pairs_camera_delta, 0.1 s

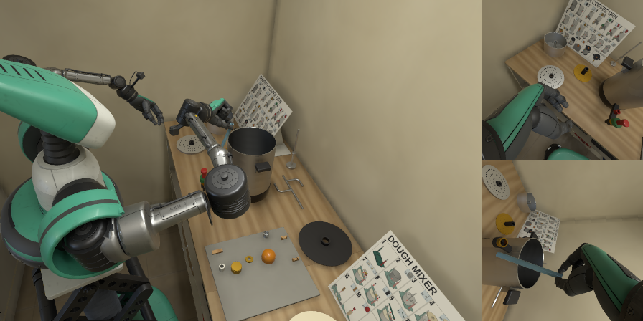R -41 -128 1123, 68 43 59, -8 -76 64, 1, tips 15 35 124, 16 56 126, 6 45 64, -10 42 58, -22 41 52. L -360 -167 1378, 47 88 2, -31 19 -93, 25, tips 15 -27 125, 24 -67 126, 6 -67 125, -10 -40 66, -22 -39 59. Base. Camera 1034, 6 -77 -64

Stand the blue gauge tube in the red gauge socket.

R: position x=-31 y=-44 z=+10 rotation rx=-3.9 ry=+0.2 rz=-12.3 grip=-1 thumb thumb_x=+1 thumb_y=+8 thumb_z=-2 index index_x=+2 index_y=-8 index_z=-3 middle middle_x=+0 middle_y=+0 middle_z=+0 ring ring_x=+0 ring_y=+0 ring_z=+0 little little_x=+1 little_y=-1 little_z=+1 | L: position x=+0 y=+0 z=+0 rotation rx=+0.0 ry=+0.0 rz=+0.0 grip=+1 thumb thumb_x=+0 thumb_y=+1 thumb_z=+0 index index_x=+0 index_y=-1 index_z=+0 ring ring_x=+0 ring_y=+0 ring_z=+0 little little_x=+1 little_y=+0 little_z=-1 | base forward=+0 left=+0 turn_left=+0.0
